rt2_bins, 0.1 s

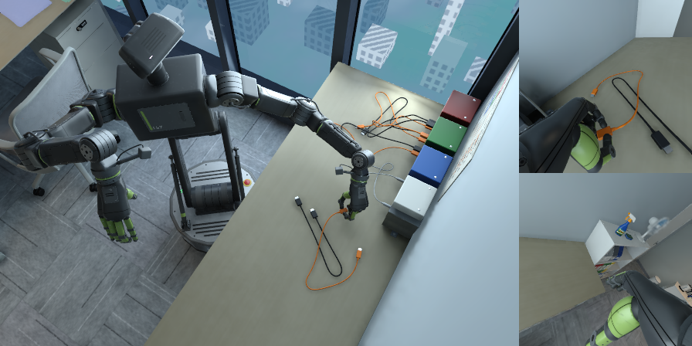R 502 -49 525, 0 0 -100, 100 0 0, 96, tips 15 -12 123, 21 106 124, 4 106 125, -13 107 122, -28 104 102. L 383 570 35, 9 -46 -88, -98 -22 1, 4, tips 18 -32 107, 19 -59 108, 7 -45 63, -10 -43 56, -22 -42 51. Base. Camera 924 322 1526, -45 -3 -89, 10 99 -8

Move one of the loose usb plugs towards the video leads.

0 128 128 128 128 128 128 0 128 128 128 128 128 128 128 128 128 128 128 128 128 128 128 123 127 128 128 128 105 255 128 128 128 128 128 128 128 128 128 128 128 128 128 128 128 128 128 128
